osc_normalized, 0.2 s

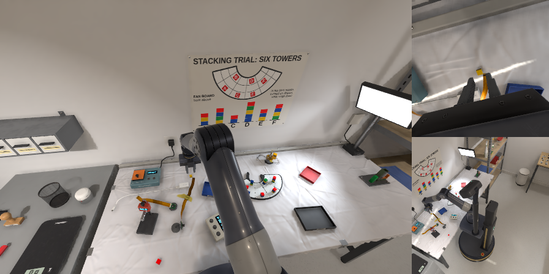R 624 145 56, 1 1 -100, 7 -100 -1, 28. Base. Head -8 38. Camera 28 143 758, 78 -11 -62, -14 -99 0

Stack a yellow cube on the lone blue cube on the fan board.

[0.009, 0.022, -0.008, -0.001, 0.003, 0.008, 0.50, 0.000, 0.000, 0.000, 0.000, 0.000]
